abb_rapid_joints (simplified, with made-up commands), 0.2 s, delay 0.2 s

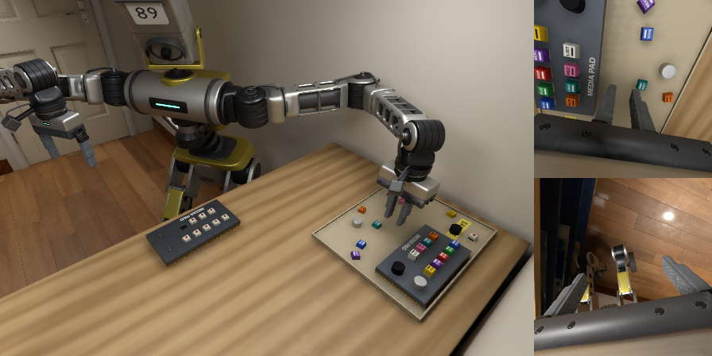R joints 102 52 -75 129 -68 104 -99, 306 -175 138, 0 0 -100, 0 -100 0, 110. L joints 78 118 -75 94 -83 94 -57, 188 622 69, 1 -1 -100, -57 -82 0, 21. Torso joints 271. Base. Camera 775 509 563, -76 -26 -59, -32 95 0
T_ROB_R: MoveAbsJ [101.7,52.3,-74.6,129.1,-68.2,104.0,-99.4], v10, fine, tool0;
T_ROB_R: g_MoveTo 110.0;
T_ROB_L: MoveAbsJ [77.7,118.4,-74.8,94.4,-83.3,93.6,-57.3], v10, fine, tool0;
T_ROB_L: g_MoveTo 21.5;
Set_torso [270.6];
Set_base [0.0,0.0,0.0];

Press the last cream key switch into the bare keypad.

T_ROB_R: MoveAbsJ [101.5,52.3,-74.7,129.2,-68.4,103.9,-99.4], v10, fine, tool0;
T_ROB_L: MoveAbsJ [75.2,108.8,-72.8,61.8,-87.3,94.7,-81.7], v800, fine, tool0;
Set_torso [271.7];
